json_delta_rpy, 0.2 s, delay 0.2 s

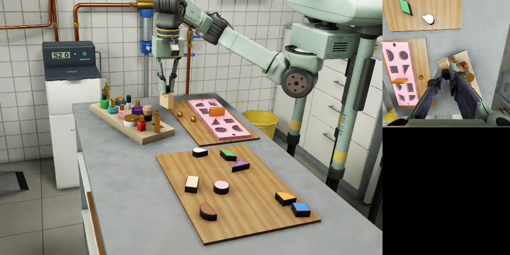R 716 33 171, 0 1 -100, 100 -4 0, 13. Base. Camera 1037 1103 545, -32 -85 -41, -94 33 5

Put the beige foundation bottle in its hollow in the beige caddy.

{"arm": {"position": {"x": 2.0, "y": -8.2, "z": -29.5}, "rotation": {"roll": 0.0, "pitch": 0.0, "yaw": 0.3}, "grip": 0.05}}
